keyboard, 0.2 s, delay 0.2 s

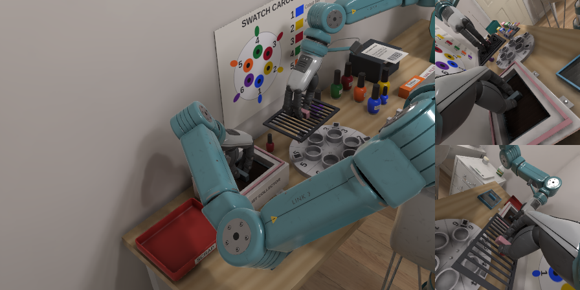R 140 673 929, 0 100 0, -71 0 -70, 10, tips 15 35 124, 21 59 125, 5 60 125. L -17 747 812, 0 100 0, -71 0 -70, 7, tips 15 -35 124, 23 -56 126, 4 -57 125. Camera 808, -6 63 77, 100 9 0

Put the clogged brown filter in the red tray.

R> x10 L> r6 x7
